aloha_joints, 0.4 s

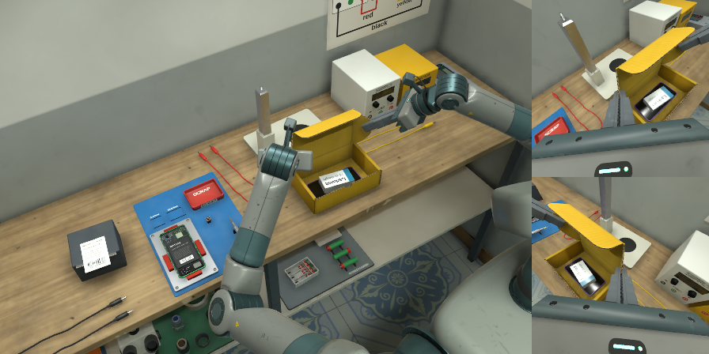R joints 51 54 -38 116 -117 70 18, 691 -274 148, 64 37 -67, 50 -87 0, 2. L joints 55 13 -39 105 -139 87 16, 719 -31 149, 56 -49 -67, -66 -75 0, 2. Torso joints 614. Base. Camera -54 480 1081, 59 -33 -74, -54 -84 -6
[0.962, 0.225, -0.688, 1.838, -2.422, 1.523, 0.281, 0.01, 0.899, 0.949, -0.658, 2.018, -2.040, 1.223, 0.311, 0.01, 0.614, 0.000, 0.000, 0.000]

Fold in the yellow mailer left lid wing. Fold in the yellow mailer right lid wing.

[1.021, 0.148, -0.856, 1.882, -2.707, 1.699, 0.706, 0.00, 0.941, 0.833, -0.718, 2.118, -2.358, 1.476, 0.728, 0.00, 0.614, 0.000, 0.000, 0.000]
